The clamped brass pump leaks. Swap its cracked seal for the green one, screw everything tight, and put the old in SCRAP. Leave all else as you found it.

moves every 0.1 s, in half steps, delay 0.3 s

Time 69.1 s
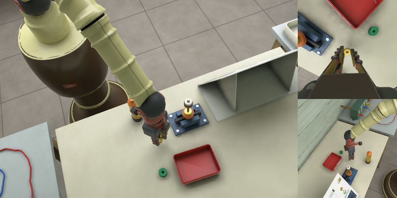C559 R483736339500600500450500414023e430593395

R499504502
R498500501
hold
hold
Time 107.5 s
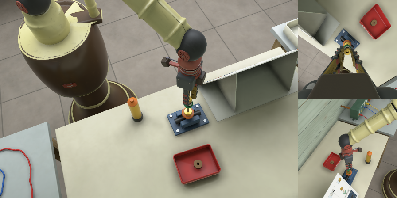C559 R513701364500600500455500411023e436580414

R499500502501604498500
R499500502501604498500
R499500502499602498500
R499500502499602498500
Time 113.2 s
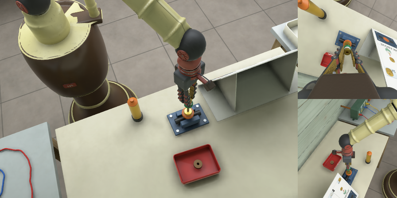C559 R513701364500600500572500569023e435579414

R498498501500592500500
R498498501500608500500
R498498501500610500500
R498498501500610500500
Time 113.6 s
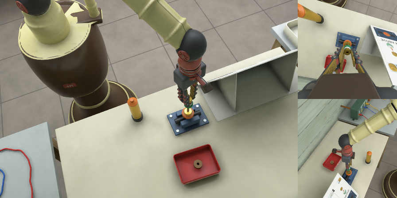C559 R513701364500600500586500550023e436580414

R498498501500610500500
R497498503498610499500
R497498503498610499500
R497498503501608498500
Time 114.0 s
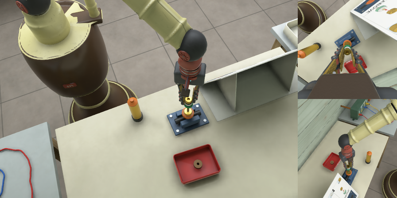C559 R513701364500600500595500470023e436580414

R497498503501608498500
R497498503501610498500
R497498503500610500500
R497498503500610500500
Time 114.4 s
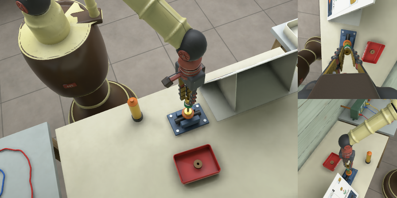C559 R513701364500600500542500409023e436580414

R497498503501610498500
R497498503501610498500
R497498503501610498500
R499498504500608500500
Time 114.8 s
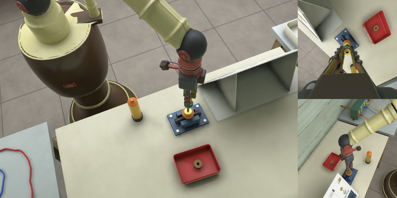C559 R513701364500600500461500408023e436580414

R499498504500608500500
R499498504501610498500
R499498504501610498500
R499498504501610498500
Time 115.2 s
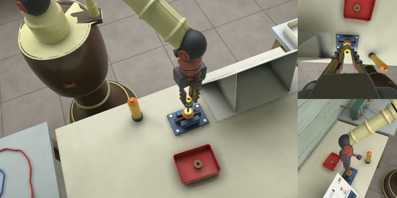C559 R513701364500600500406499467023e436580414

R499498504501610498500
R499498502501610498500
R499498502501608498500
R499498502499608498500
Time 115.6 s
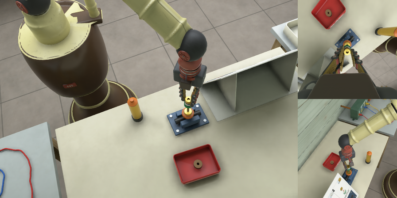C559 R513701364500600500412500548023e436580414

R499498502498610499500
R499498502500610500500
R499498502499602498514
R498498501499564498509
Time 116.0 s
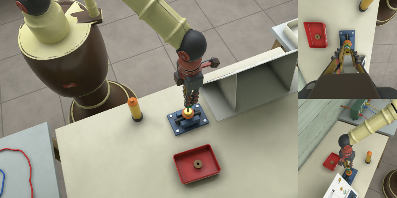C559 R513701364500600500476500597023e436580414

hold
R498498501500502500500
R498498501500500500500
hold
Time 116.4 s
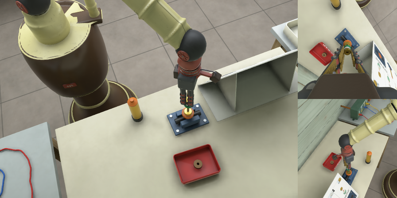C559 R513701364500600500534500594023e436580414

hold
hold
R497498503500454500500
R497498503500408500500
R499498502500392500500
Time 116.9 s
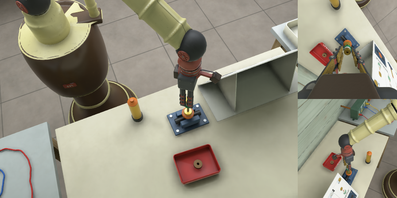C559 R513701364500600500535500594033e436580414

R498498501500390500500
R498498501500390500500
R498496501500390500500
R498496501500390500500
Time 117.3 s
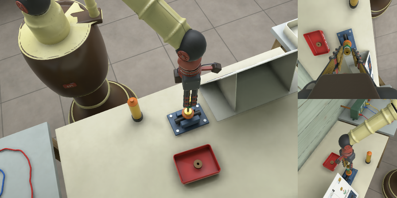C559 R513701364500600500481500598033e436580414

R498498501500390500500
R498498501500392500500
R498498501500392500500
R498498501498390499500
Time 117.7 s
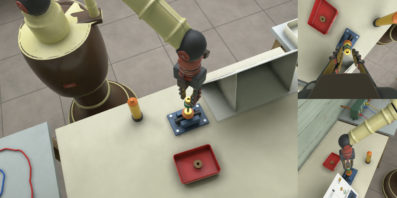C559 R513701364500600500420500560033e436580414

R498498501498390499500
R497498503499390502500
R498498501499390502500
R499498502500392500500
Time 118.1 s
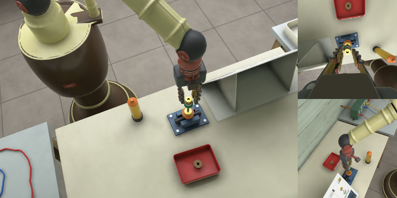C559 R513701364500600500404500471033e436580414

R498498501500392500500
R498498501500390500500
R498498501500390500500
R498498501500392500500
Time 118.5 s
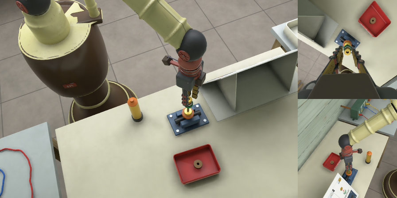C559 R513701364500600500457500410033e436580414

R498498501500392500500
R498498501500390500500
R498498501498390499500
R497498503498390499500
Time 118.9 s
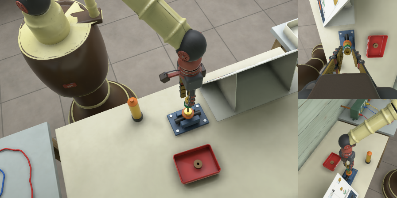C559 R513701364500600500538500407033e436580414

R497498503500390500500
R498498501500392500500
R498498501500392500486
R498498501500390500500
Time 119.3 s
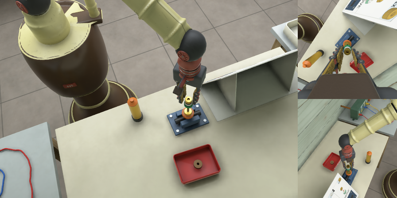C559 R513701364500600500594500466033e436580414

R499498502500398500500
R498498501498436499500
hold
R497496503500498500500
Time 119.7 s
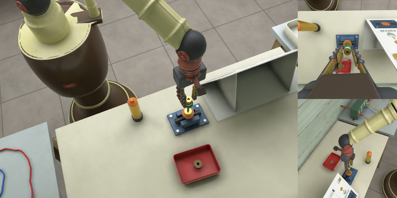C559 R513701364500600500589500546033e436580414

hold
R497496503500500500493
hold
hold
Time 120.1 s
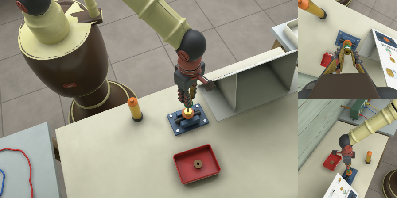C559 R513702364500600500572500569024e436580414

R498496501500546500500
R498496501500594500500
R497496503500610500500
R497496503501608498500
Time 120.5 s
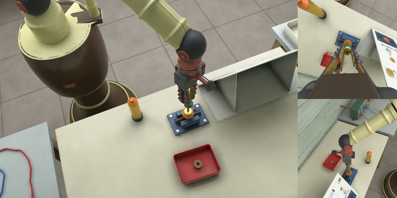C559 R513702364500600500572500569024e436580414

R497496503501608498500
R497496503500610500500
R497496503500610500500
R497496503501610498500
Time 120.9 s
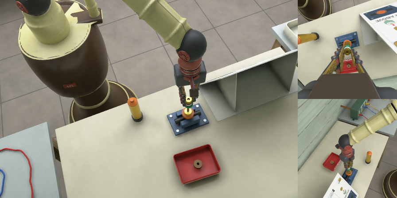C559 R513702364500600500600500501024e436580414

R497496503501610498500
R497496503501610498500
R497496503501610498500
R499496504501610498500
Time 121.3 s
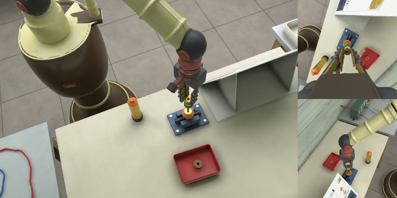C559 R513702364500600500568500426024e436580414

R499496504500608500500
R499496504500608500500
R499496504501610498500
R499496504501610498500
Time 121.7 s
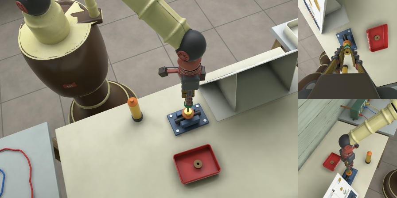C559 R513702364500600500491500400024e436580414

R499496502501610498500
R499496502501610498500
R499496502501610498500
R499496502501608498500
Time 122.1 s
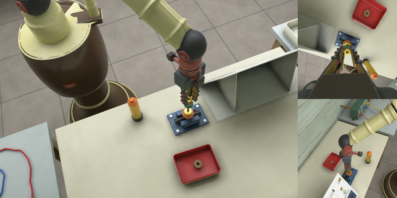C559 R513702364500600500420500439024e436580414

R499496502499608498500
R499496502499610498500
R499496502499610498500
R498496501499610498500
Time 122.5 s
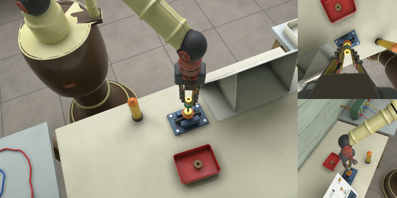C559 R513702364499600500402499518024e436580414

R498498501501610498500
R499498502501610498500
R499498502500610500500
R499498502500602500515
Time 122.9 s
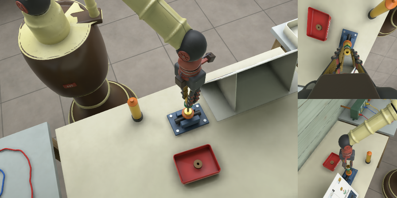C559 R513702364500600500447500585023e436580414

R498498501500562500510
R498496501498522499500
hold
hold
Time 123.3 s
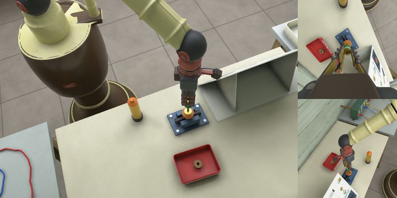C559 R513702364500600500525500597023e436580414

R497500503
hold
hold
hold
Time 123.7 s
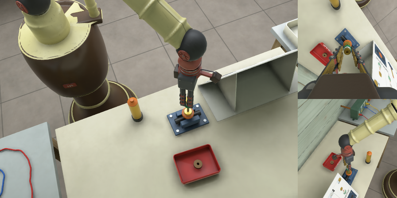C559 R513701364500600500535500594034e436580414

R498498501500454500500
R498498501500408500500
R498498501500392500500
R498498501500390500500
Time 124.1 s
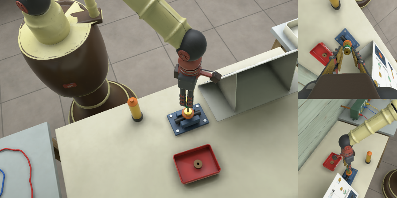C559 R513702364500600500530501595034e436580414

R498498501500390500500
R498498501500390500500
R498498501499390502500
R498498501499390502500
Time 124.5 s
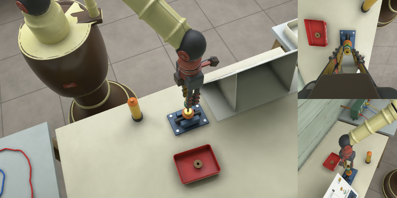C559 R513702364500600500451500587034e436580414

R498498501500392500500
R498498501500392500500
R498498501500390500500
R498498501500390500500
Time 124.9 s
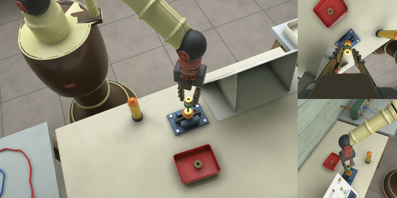C559 R513702364500600500403500522034e436580414

R498498501500390500500
R497498503499390502500
R498498501499392502500
R498498501500392500500
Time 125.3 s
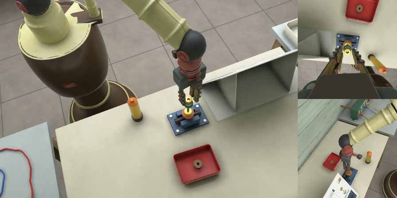C559 R513702364500600500418500443034e436580414

R498498501500390500500
R498496501500390500500
R499496502500392500500
R498498501500392500500
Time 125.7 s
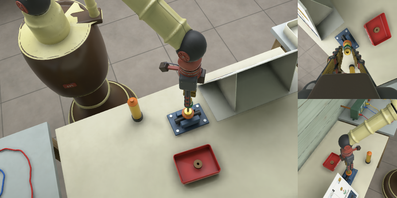C559 R513702364500600500487500401034e436580414

R497498503500390500500
R498498501498390499500
R498498501498390499500
R498498501500390500500
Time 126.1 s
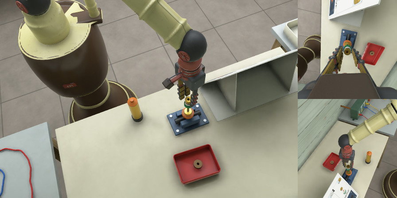C559 R513702364500600500564500423034e436580414

R498498501500392500500
R498498501500392500486
R497498503500390500500
R499498502500398500500
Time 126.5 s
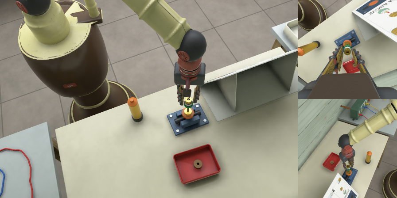C559 R513702364500600500600500496034e436580414

R498498501500438500500
R498498501500478500500
hold
hold
